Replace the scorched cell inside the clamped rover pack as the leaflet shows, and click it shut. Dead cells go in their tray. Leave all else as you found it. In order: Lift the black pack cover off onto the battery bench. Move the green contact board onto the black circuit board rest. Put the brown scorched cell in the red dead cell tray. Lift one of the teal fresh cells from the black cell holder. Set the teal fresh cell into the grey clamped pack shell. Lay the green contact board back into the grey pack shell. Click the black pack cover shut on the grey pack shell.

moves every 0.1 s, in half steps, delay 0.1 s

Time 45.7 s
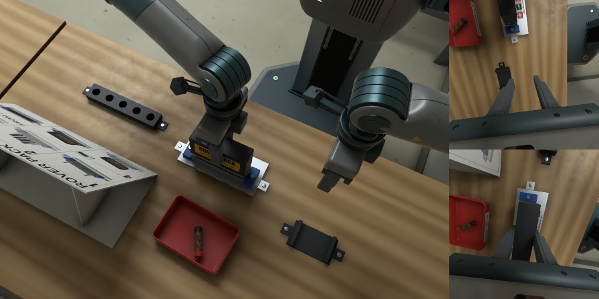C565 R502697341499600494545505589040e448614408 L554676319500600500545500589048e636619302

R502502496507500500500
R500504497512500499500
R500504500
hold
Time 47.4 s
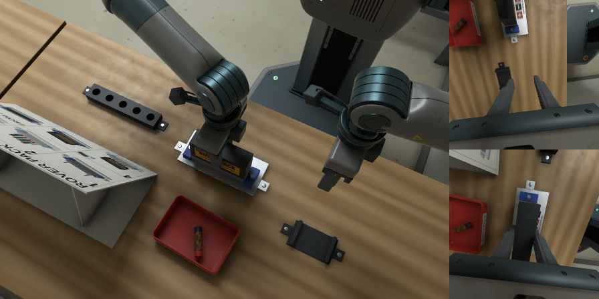C565 R502700340500600500545500589040e449617404 L554676319500600500545500589048e636619301

R501494502
hold
R501492502
hold
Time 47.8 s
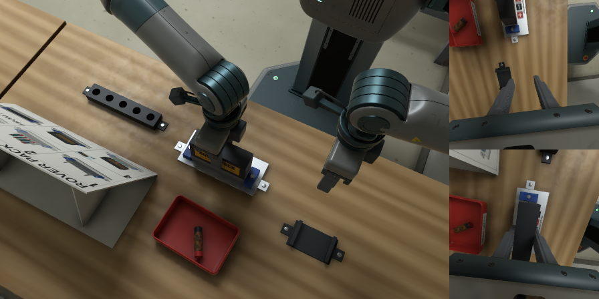C565 R502700340500600500545500589040e449617405 L554676319500600500545500589048e636619302

hold
R501498502
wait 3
R501498502500500500524
hold
hold
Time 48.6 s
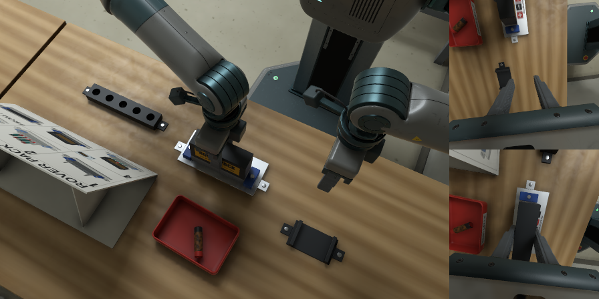C565 R502699340500600500545500589057e449617405 L554676319500600500545500589048e636619301

hold
R500498503
R500484503
R500464503
R500430503
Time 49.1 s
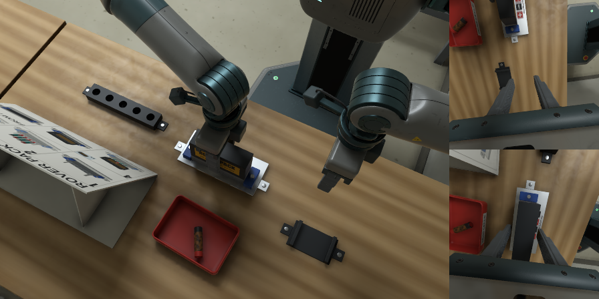C565 R502699340500600500545500589064e449616405 L554676319500600500545500589048e636619301

R500398503
R492378516
R481372531500500500540e496436542
R470380550500500500540
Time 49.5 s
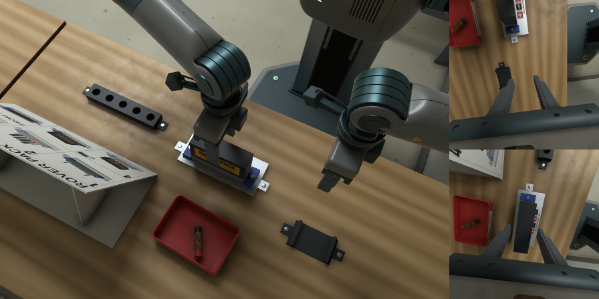C565 R502686341500600500545500589064e450610407 L554676319500600500545500589048e636619302

R460390564501500502540
R464414562501500502525
R470436550
R481462531
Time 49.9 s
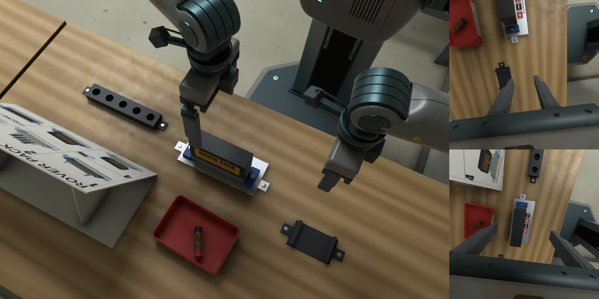C565 R497668349500600500545500589128e447601418 L554676319500600500545500589048e636619301

hold
R498490507
R500496503500500500500
hold
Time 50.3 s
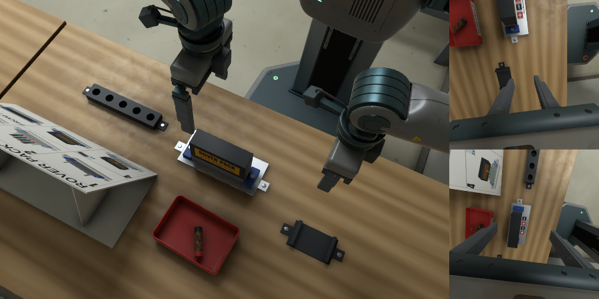C565 R494663353499600500545500589128e445599422 L554676319500600500545500589048e636619302

R501498502
hold
hold
hold
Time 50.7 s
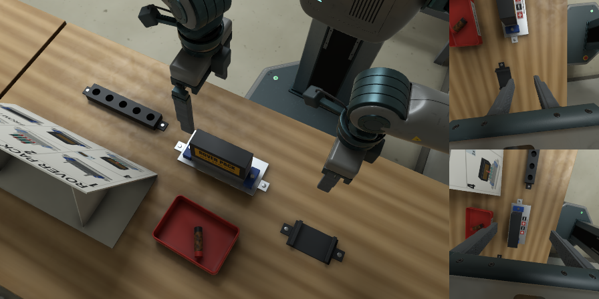C565 R494663353500600500545500589128e445599422 L554676319500600500545500589048e636619301

hold
hold
hold
hold
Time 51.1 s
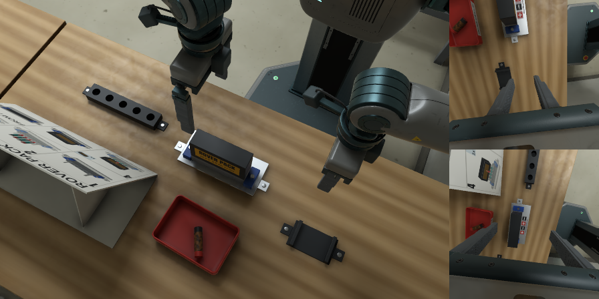C565 R494663353500600500545500589128e445599422 L554676319500600500545500589048e636619301

done
